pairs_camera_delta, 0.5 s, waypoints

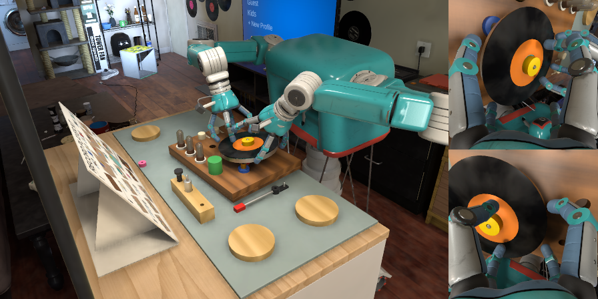R 27 -46 1061, 28 92 26, 7 -29 95, 84, tips 0 -49 123, 49 0 123, 0 49 123, -49 0 123. L 95 -33 985, -39 46 80, -92 -30 -27, 126, tips 0 73 123, 72 0 123, 0 -72 123, -72 0 123. Base. Camera 584, -6 -87 -49

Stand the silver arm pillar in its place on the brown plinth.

R: position x=+5 y=+0 z=-3 grip=+1 thumb thumb_x=+0 thumb_y=+0 thumb_z=+0 index index_x=+0 index_y=+0 index_z=+0 middle middle_x=+0 middle_y=+0 middle_z=+0 ring ring_x=+0 ring_y=+0 ring_z=+0 | L: position x=+3 y=+1 z=+0 thumb thumb_x=+0 thumb_y=-1 thumb_z=+1 index index_x=+0 index_y=+0 index_z=+0 middle middle_x=+0 middle_y=+0 middle_z=+0 ring ring_x=-1 ring_y=+0 ring_z=+1 | base forward=+0 left=+0 turn_left=+0.0
